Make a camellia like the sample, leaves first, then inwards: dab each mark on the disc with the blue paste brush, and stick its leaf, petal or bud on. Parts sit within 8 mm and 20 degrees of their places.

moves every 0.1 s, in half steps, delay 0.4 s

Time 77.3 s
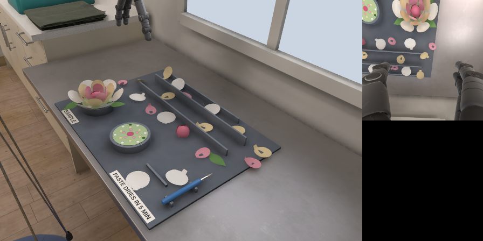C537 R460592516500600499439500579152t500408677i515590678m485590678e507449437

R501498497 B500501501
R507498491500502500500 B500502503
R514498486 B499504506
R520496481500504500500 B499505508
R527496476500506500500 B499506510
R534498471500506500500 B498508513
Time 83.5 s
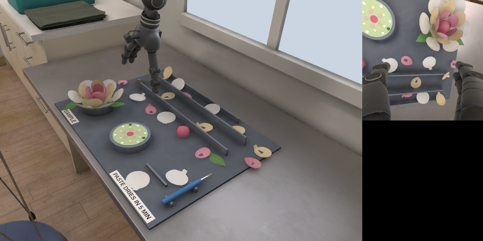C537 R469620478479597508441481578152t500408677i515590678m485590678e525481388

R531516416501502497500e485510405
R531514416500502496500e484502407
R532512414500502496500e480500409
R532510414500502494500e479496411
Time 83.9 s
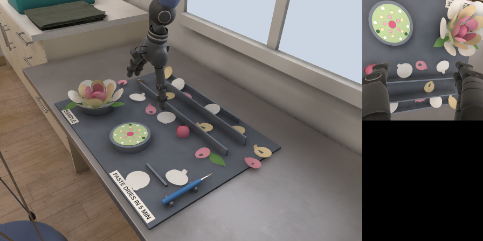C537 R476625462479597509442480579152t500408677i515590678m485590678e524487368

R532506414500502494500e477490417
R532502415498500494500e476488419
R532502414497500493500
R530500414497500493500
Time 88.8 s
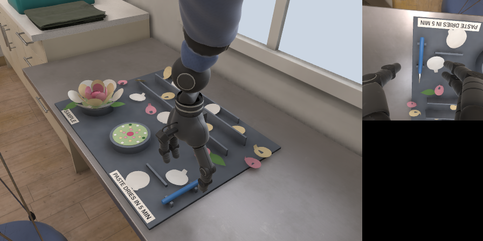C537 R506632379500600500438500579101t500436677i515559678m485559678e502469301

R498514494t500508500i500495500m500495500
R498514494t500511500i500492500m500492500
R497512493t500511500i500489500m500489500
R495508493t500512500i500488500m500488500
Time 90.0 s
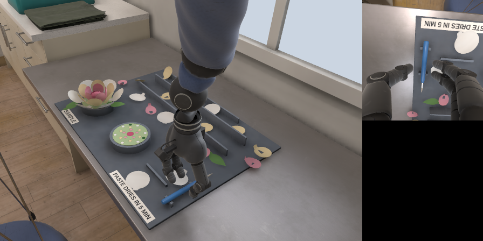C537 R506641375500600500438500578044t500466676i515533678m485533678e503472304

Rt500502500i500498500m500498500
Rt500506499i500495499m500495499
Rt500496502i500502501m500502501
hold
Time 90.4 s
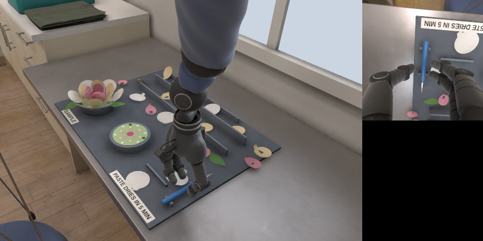C537 R506641375500600500438500578034t500471676i515528678m485528678e503472304

Rt500501500i500500501m500500501
Rt500501500
Rt500504499i500498500m500498500
Rt500499500i500499500m500499500
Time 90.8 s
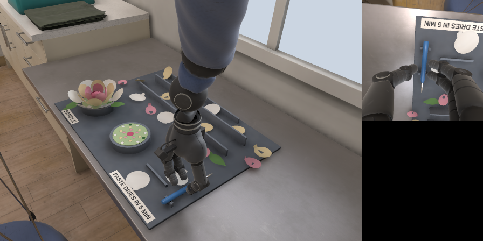C537 R506641375500600500438500578024t500477675i515523677m485523677e503472304

hold
Rt500498501
R496500500
R491506499
R486514497501502502500
R488520498
R493522499
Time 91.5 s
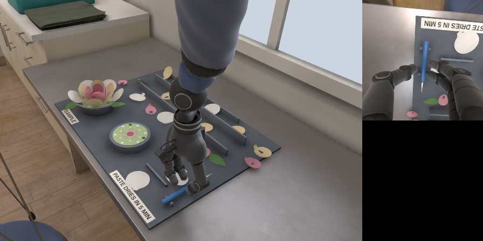C537 R506641375500600500438500578026t500475676i515523678m485523678e503472304

R497518499
R500510500
R498502501
hold
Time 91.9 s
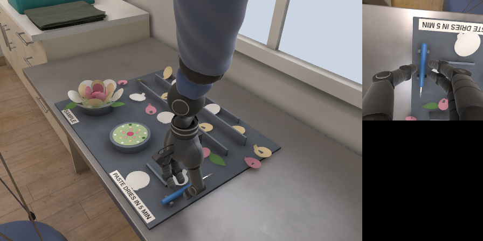C537 R504645375499600500438500579026t500475677i515523678m485523678e504473305

Rt500505500i500496500m500496500
R497498499
Rt500506500i500495500m500495500
Rt500505500i500495500m500495500
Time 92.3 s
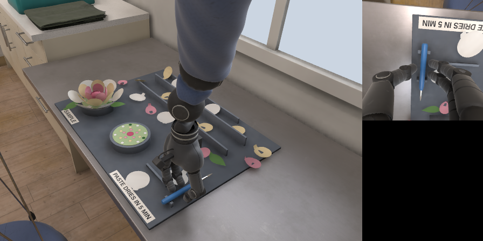C537 R504647375499600500438500579026t500475677i515523678m485523678e505475307

Rt500505500i500496500m500496500
Rt500505500i500495500m500495500
Rt500501500i500499500m500499500
Rt500504498i500497499m500497499
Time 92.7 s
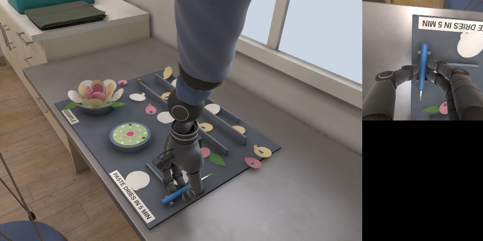C537 R504647375499600500438500579017t500480677i515519678m485519678e505475307

Rt500508496i500495497m500495497
Rt500511495i500493497m500493497
Rt500510496
R497492499i500493498m500493498
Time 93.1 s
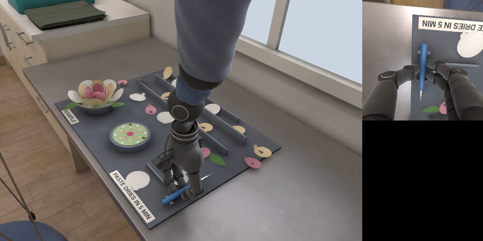C537 R504647375499600500438500579011t500483677i515517678m485516678e505475307

R497486499
R498474501
R498464501
R498452501
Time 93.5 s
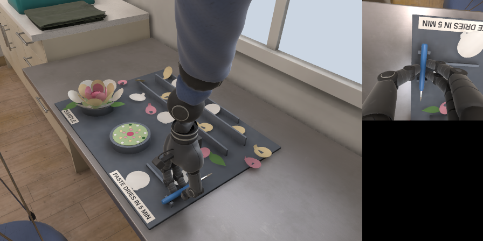C537 R504647375499600500438500579009t500484676i515516678m485516678e505475307

R497448499
R497466499
R497486499
hold
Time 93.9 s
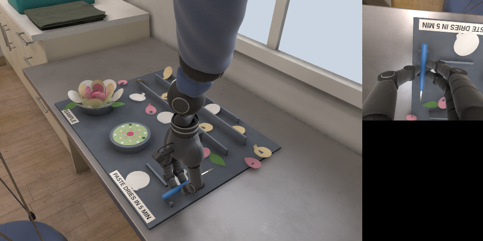C537 R504642375500600500438500579009t500484676i515516678m485516678e504472305

hold
hold
hold
R482482514497504508500
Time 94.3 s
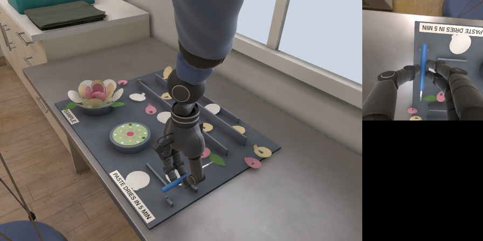C537 R504636375500600500438500579009t500484676i515516678m485516678e502469301

R464468534493508516500
R447462556491510525500
R436464570486514534500
R430468578484516539500
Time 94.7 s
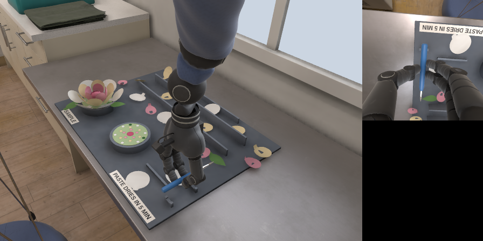C537 R504636375499600500439499579009t500484676i515516678m485516678e502469301

R429470579482516540500
R428472577482516540500e544546592
R423474577479516539500e541548600
R418472585476516542500e542552613
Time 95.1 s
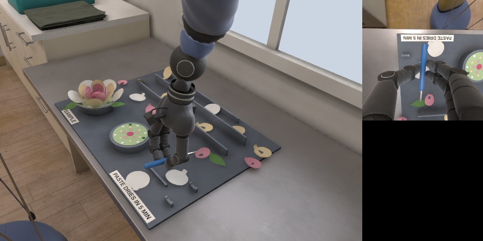C537 R492629387479598493446494584009t500484676i515516678m485516678e506474308

R420476585476514542500e535554613
R432484571478512537500e525550598
R440486559482510531500e518544586
R453494543486508523500
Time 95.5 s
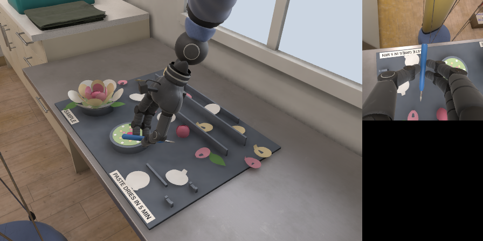C537 R476623403452587484458493591009t500484676i515516678m485516678e514483325

R465498531489506515500
R479500517495504509500
R490500508498502505500
hold
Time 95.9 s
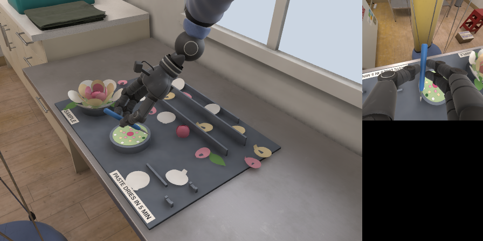C537 R462620416432570477467498594009t500484676i515516678m485516678e520493346

hold
hold
R499510503
R502520504
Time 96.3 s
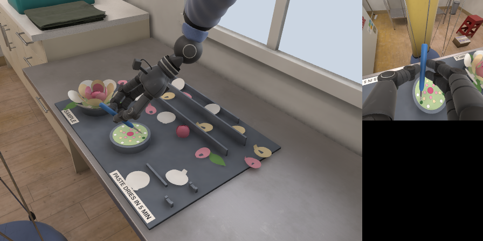C537 R459620420428565476469500595009t500484676i515516678m485516678e520497353

R501522502
R498516501t500508497i500492497m500492497
hold
R498498501501500497500
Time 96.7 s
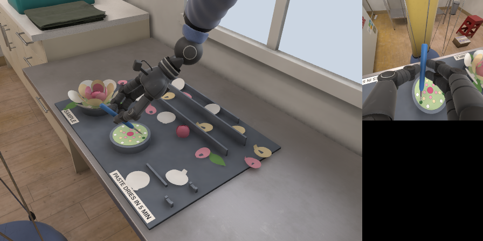C537 R459622420427564476469500595009t500484676i515516678m485516678e520498354

R498488512
R499482524
R499488530
R501498528
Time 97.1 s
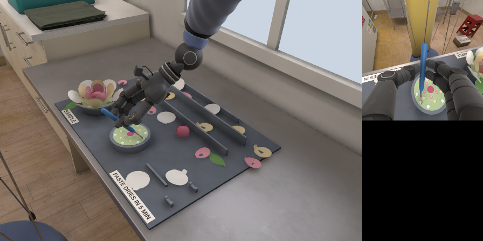C537 R459625420427564476469500595009t500484676i515516678m485516678e520500355

R499502518
hold
hold
hold
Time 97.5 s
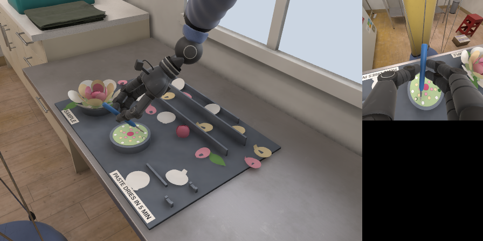C537 R460623425428565476469500595009t500484676i515516678m485516678e521500357

hold
R499502498
R499508498
hold
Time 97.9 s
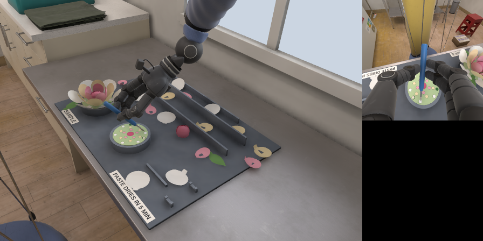C537 R460624427428565476469500595009t500484676i515516678m485516678e521501359

R496498502
R488488513
R479482524
R473486530
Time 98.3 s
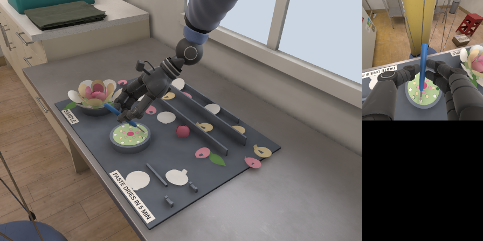C537 R460625426428565476469500595009t500484676i515516678m485516678e521501360

R473494530e503506529
R473500530
R476502527
R483506518
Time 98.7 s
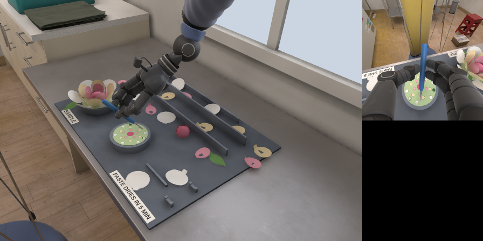C537 R458623429428565476469500595009t500484676i515516678m485516678e521502361

R491510506
R497506499
R497498499
R486488502
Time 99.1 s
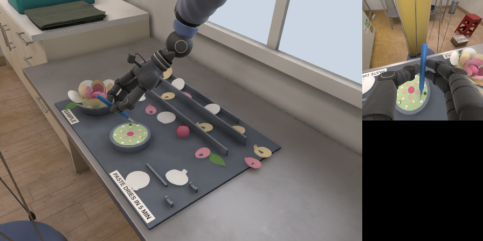C537 R453623435428565476469500595009t500484676i515516678m485516678e521503366

R474484504
R467490505
R469498504
R479506502
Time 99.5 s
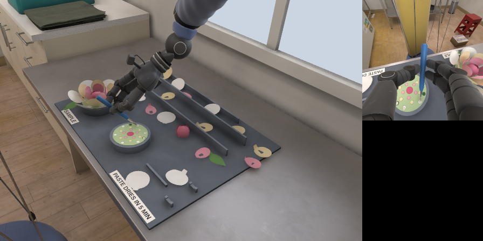C537 R453625436428565476469500595009t500484676i515516678m485516678e521504367

R492508501501500502500
R497506499
R496500500
R485490495
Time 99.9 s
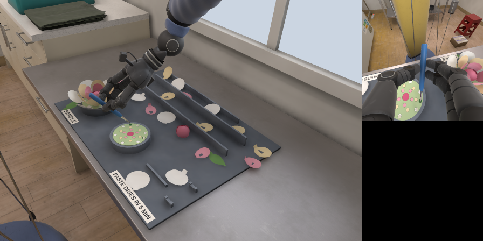C537 R447624437428565476469500595009t500484676i515516678m485516678e521505368

R474482489
R471488486
R473498487
R481506490
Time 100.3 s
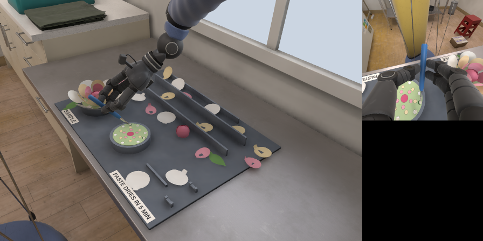C537 R446625437427565476469500595009t500484676i515516678m485516678e520506368

R492510497
hold
R497498499
R491488484
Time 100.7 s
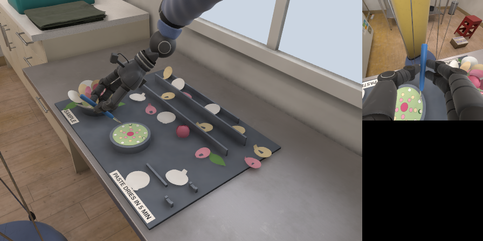C537 R441624435428565476469500595009t500484676i515516678m485516678e520506366

R485482469
R483486464e500486474
R481494464e500488478
R483500464
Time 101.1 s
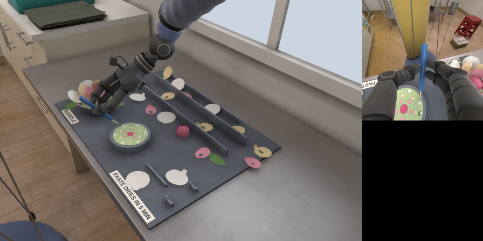C537 R441625434427565476469500595009t500484676i515516678m485516678e520507366

R485504467
R490508480
R494508491
R497506499
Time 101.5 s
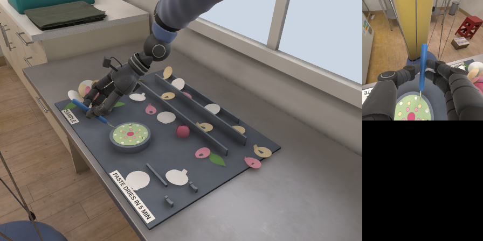C537 R438623428428565476469500595009t500484676i515516678m485516678e520504360

R499500498
R505490487
R515482474
R519484468
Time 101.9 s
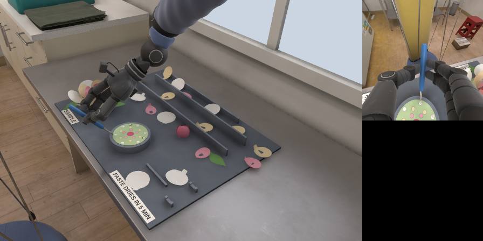C537 R436625423427565476469500595009t500484676i515516678m485516678e520504357

R519492468
R520500470
R519504473
R512508482
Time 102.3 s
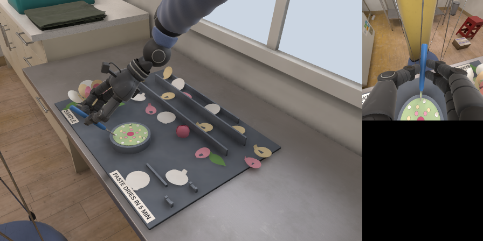C537 R439623420427565477469500595009t500484676i515516678m485516678e519503355

R503510492
hold
R500498500
R513488501
